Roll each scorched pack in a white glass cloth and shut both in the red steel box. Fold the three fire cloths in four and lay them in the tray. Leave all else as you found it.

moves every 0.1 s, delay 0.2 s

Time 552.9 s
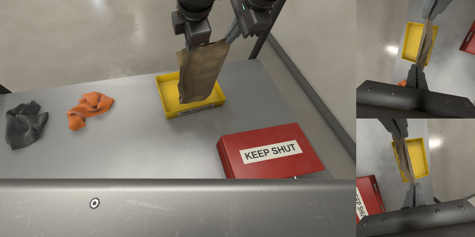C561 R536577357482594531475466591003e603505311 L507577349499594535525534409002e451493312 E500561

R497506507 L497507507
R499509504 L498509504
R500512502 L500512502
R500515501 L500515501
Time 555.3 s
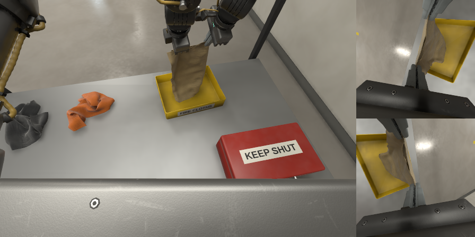C561 R527604390479588542476454585003e588527325 L498604381496589546524546414002e452516324 E500561

R495518515 L495518515e499521507
R496519513 L496519513e498523507
R497518511 L497518511
R498518507 L498518507
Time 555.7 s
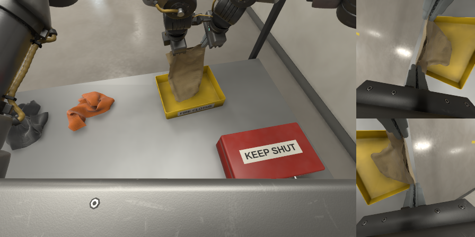C561 R525611396479588543477453585003e583533327 L496611388496588547524546415002e452524326 E500561

R499517504500500500500 L499517504500500500500e498521505
R500517502499500500500 L500517502499500500500
R499517501498500499500 L499518501
R499517501 L499517501499500499500
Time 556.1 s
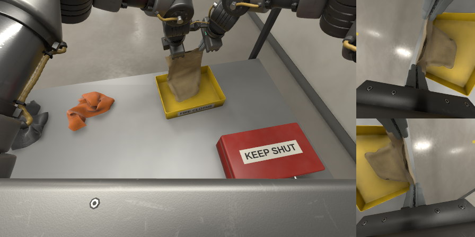C561 R525618399479588542477454585003e581538329 L496618391496588547524546415002e452532328 E500561

R499516500499500499500e492507502 L499516500499500499500
R500512500499500500500 L500511500
R500508499 L500508499499500500500
hold
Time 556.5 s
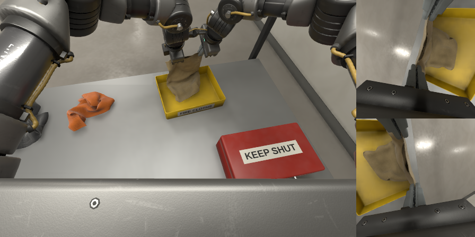C561 R524625399480589540476456586003e578541329 L495625391497589545524545414002e452537329 E500561

R501501500
hold
hold
hold
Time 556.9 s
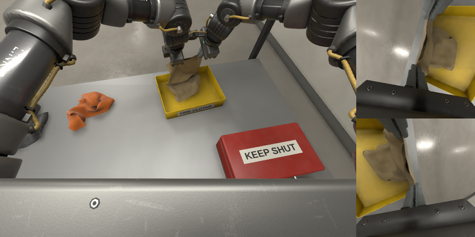C561 R525626399480590540476456587003e578542329 L495626391497590544524544413002e452538329 E500561

hold
hold
hold
R500496499 L500496499
R500491498 L501491498
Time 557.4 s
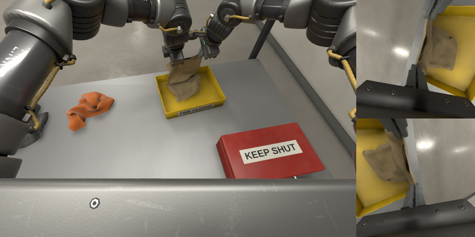C561 R525626399480590540476456587003e578542329 L495626391497590544524544413002e452538329 E500561

R501483496 L501483496
R501477494 L501477494
R502472493 L502473493
R502471492 L502471492
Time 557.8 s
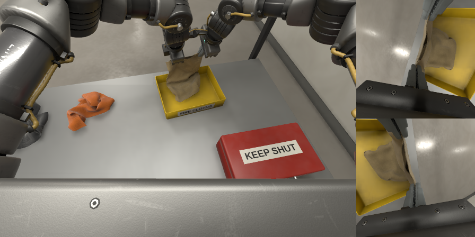C561 R525623398480590540476456587003e579540329 L496623390497589544524544414002e452535328 E500561

R503470491 L502471492e500475495
R502471491 L502471491e499476495
R503470490499500500500 L503470490499500500500
R503469490 L503469489
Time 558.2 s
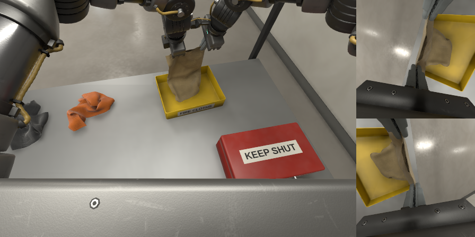C561 R526611395480589540476456587003e583531327 L496611387497589545524544414002e450525327 E500561

R502469489498500499500 L503469489498500500500
R503469488e504475492 L503469489
R504471487 L503471488
R504475487499500500500 L504475486499500500500
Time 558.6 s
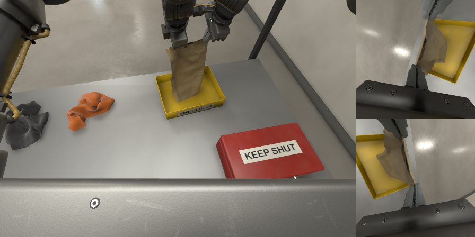C561 R527599391480590538476458587003e586522324 L498599383497590543524542413002e449517325 E500561

R504480485498500500500 L505480485498500499500
R505485483497499499500 L505485483e499485494
R506488480 L505489480498500499500e501482492
R506490477498500499500 L506490477498500500500e503480490
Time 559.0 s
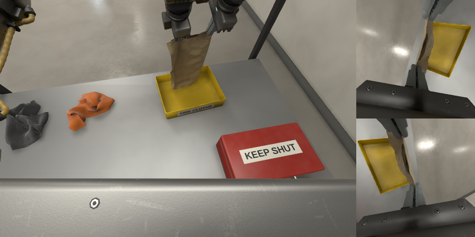C561 R528590386481591537476459588003e588517322 L499590378497591542525541412002e449512323 E500561

R507491474498500500500 L507491474497500500500e502484492
R508492474498500500500 L508492473e501489494
R507495475498500500500 L507494475498500499500e500491495
R506497477497500499500 L507497477498500499500e502489493
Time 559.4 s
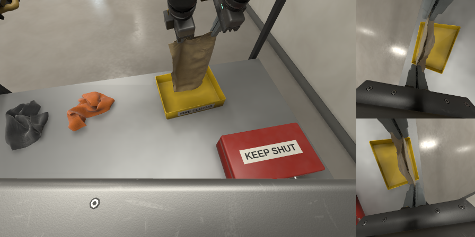C561 R531586376481592534475462589003e595512318 L502586368498592539525538411002e449504319 E500561

R505499480 L505498480e504487492
R505499482 L505500481498500500500e505489493
R505500483 L505500483
R505500484499500500500 L505501483
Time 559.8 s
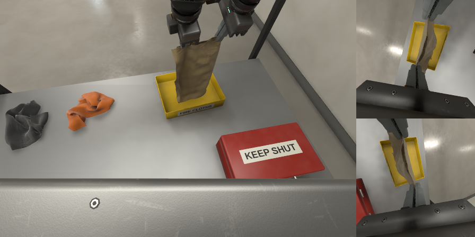C561 R533585368482593532475464590003e599511316 L504584360499593537525536410002e450499316 E500561

R504502485 L505502485
R503502486 L504502486499501500500
R503503487 L503503488
R503503488499500499500 L502503489499500500500
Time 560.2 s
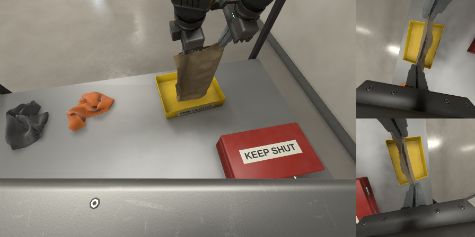C561 R535585361482593531475465590003e602511314 L506585353499593536525535410002e451499316 E500561

R503504491 L502504491
R501503495 L501503494
R501502498
hold
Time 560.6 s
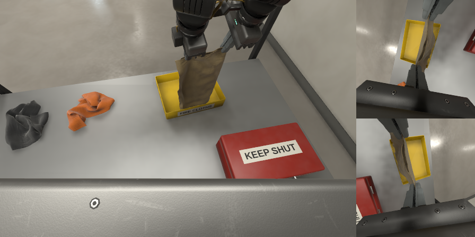C561 R536586357483594531474466590003e603511314 L507586349499594535525534410002e452499316 E500561

L500500500
hold
hold
hold
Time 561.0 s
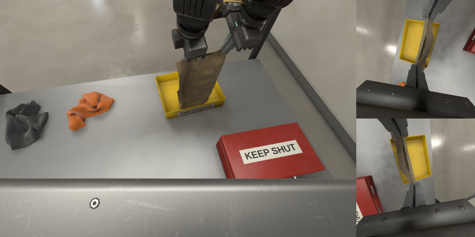C561 R536587357483594530474466590003e604511314 L507587349499594535525534409002e452499316 E500561

hold
hold
B501500500
B509500500
